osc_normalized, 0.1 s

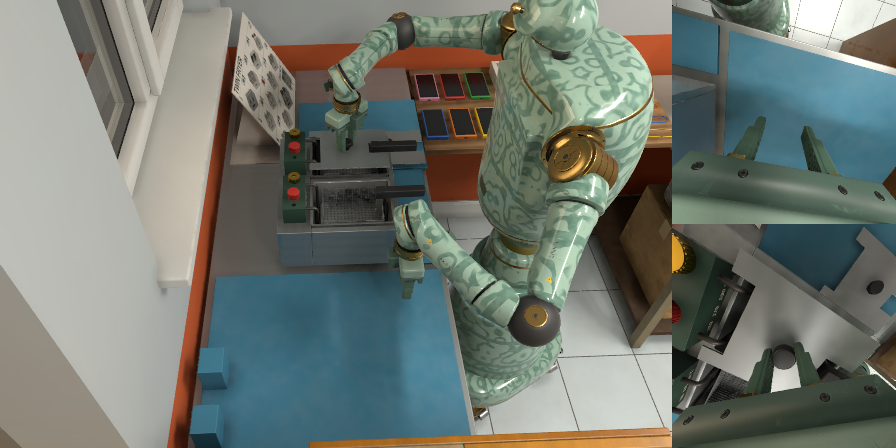R 491 -127 193, 0 0 -100, -71 -70 0, 29. L 379 283 133, 1 0 -100, -1 100 0, 50. Base. Camera 553 1066 1226, -2 -66 -75, -100 4 -1

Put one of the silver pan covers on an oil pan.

[-0.002, 0.002, -0.032, 0.000, 0.000, 0.000, 1.00, 0.000, 0.000, 0.000, 0.000, 0.000, 0.000, 0.08, 0.000, 0.000, 0.000]
